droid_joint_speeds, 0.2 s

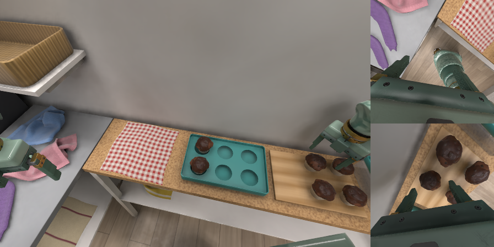R joints 88 87 -113 98 -115 71 -121, 347 -524 104, 1 0 -100, -91 -42 -1, 80. L joints -29 126 12 130 114 -60 68, 342 330 225, 0 0 -100, 0 -100 0, 110. Torso joints 390. Base. Head -8 50. Camera 125 -11 623, 64 -9 -77, -15 -99 0

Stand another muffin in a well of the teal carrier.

[-0.14, -0.18, -0.05, -0.20, 0.12, -0.24, 0.06, 0.27, -0.01, 0.01, 0.01, -0.01, 0.01, 0.00, 0.00, 0.00, 0.000, 0.000, 0.000, 0.00, 0.00, 0.00]
